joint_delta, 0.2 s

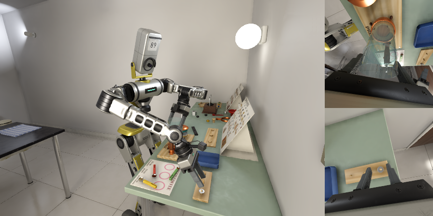R joints 99 47 -125 80 -89 35 20, 602 -294 877, 48 14 -87, 26 -96 -1, 42. L joints 75 27 -76 117 -90 73 -17, 320 -42 970, -13 -49 -86, 97 -25 0, 88. Torso joints 406. Base. Camera 818 -798 1314, -59 76 -26, 80 60 -5

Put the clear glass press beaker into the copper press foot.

R501501500501500501500500 L504505486501500486496490 B500500500
